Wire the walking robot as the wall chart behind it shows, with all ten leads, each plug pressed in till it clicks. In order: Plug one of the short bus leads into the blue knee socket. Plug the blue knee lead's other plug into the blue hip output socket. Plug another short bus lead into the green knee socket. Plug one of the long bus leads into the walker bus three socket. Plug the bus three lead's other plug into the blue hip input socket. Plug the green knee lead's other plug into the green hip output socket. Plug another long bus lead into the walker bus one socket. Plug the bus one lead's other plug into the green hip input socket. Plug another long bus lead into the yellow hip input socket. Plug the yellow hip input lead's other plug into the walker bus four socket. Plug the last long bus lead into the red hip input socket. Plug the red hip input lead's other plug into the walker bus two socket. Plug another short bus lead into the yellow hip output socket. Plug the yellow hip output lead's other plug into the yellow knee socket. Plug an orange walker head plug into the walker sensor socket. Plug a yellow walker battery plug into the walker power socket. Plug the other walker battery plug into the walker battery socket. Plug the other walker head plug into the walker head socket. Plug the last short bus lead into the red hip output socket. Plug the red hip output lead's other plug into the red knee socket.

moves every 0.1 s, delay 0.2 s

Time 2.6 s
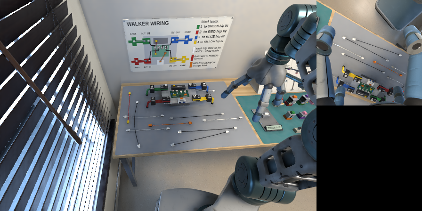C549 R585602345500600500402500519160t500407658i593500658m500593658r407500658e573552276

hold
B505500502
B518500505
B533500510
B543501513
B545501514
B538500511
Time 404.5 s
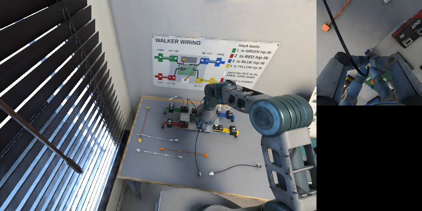C549 R561679368500600500515500599003t500486657i513500659m500508657r487500659e574577306

R500499500
R500495499t500521487i462500472r537500473
R500490499
R500487499
R500489500
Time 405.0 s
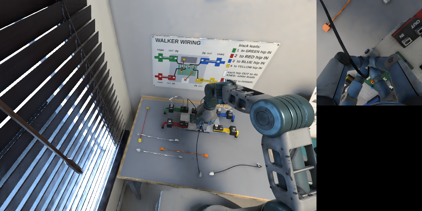C549 R561677367500600501515499599002t500486656i513500659m500508656r488500659e575576305

hold
hold
R500500500
hold
hold
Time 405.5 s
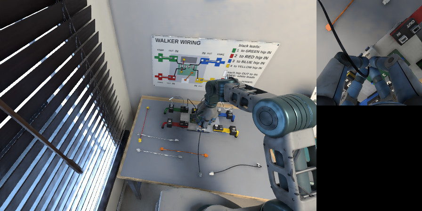C549 R561674367500600500515500599002t500486656i513500659m500508656r488500659e575575304

Rt500520489i492500495m500469476r507500495
Ri506500500r494500500
hold
Rt500521488i506500500r494500500
Ri506500500r494500500
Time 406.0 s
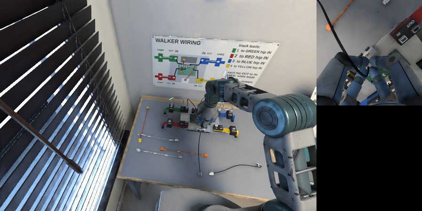C549 R561674367500600500515500599002t500486657i517500659m500508656r484500658e575575304

Ri507500500r494500500
Ri508500501r494500500
hold
hold
hold
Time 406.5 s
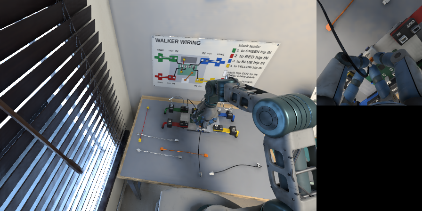C549 R561674367500600500515500599002t500487657i527500660m500508656r475500658e575575304

R510494500r492500500
R522489501
R537491501r492500500
R545496502r490500501
R540495502r490500501
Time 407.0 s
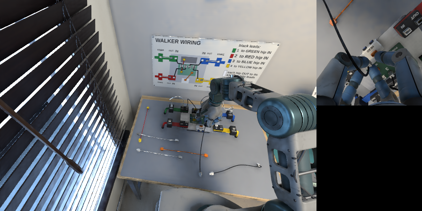C549 R572671368500600500515500599002t500487657i528500660m500508656r467500658e579574303

R529492501r489500501
R515494500499500499500
hold
R500500501
hold
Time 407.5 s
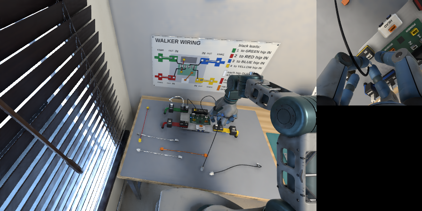C549 R583668368500600500515500599002t500487657i528500660m500508656r455500660e584573302

hold
R499506501501500500500
R499512501e500507502
R500514501e501510502
R500511500e499506504
